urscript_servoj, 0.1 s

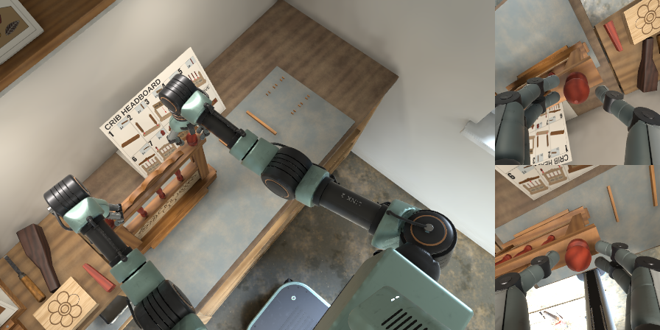R joints 70 -7 36 -2 -106 117, 696 -167 367, -1 1 -100, -36 -93 -1, 44, tips 0 -31 145, 12 29 146, -12 30 146. L joints 70 -7 36 -2 -106 -117, 697 164 370, 0 0 -100, 54 84 0, 44, tips 0 31 146, 12 -30 147, -12 -30 147. Torso joints 922. Base. Camera 249 99 1415, 24 -27 -93, -76 -66 0
servoj([1.2144, -0.1199, 0.6290, -0.0352, -1.8443, 2.0403]) # right
rq_move(166) # right
set_thumb([0.000, -0.031, 0.145]) # right
set_index([0.012, 0.029, 0.146]) # right
set_middle([-0.012, 0.030, 0.146]) # right
servoj([1.2145, -0.1215, 0.6356, -0.0428, -1.8443, -2.0424]) # left
rq_move(165) # left
set_thumb([0.000, 0.031, 0.146]) # left
set_index([0.012, -0.030, 0.147]) # left
set_middle([-0.012, -0.030, 0.147]) # left
set_torso([0.922])
set_base([0.000, 0.000, 0.0000])

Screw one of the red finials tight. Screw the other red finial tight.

servoj([1.2242, -0.1173, 0.6643, -0.0270, -1.8834, 2.0482]) # right
set_thumb([0.000, -0.032, 0.145]) # right
set_index([0.012, 0.030, 0.146]) # right
servoj([1.2384, -0.1225, 0.6373, -0.0407, -1.8694, -2.0407]) # left
rq_move(166) # left
set_index([0.012, -0.031, 0.147]) # left
set_base([0.000, 0.000, 0.0002])
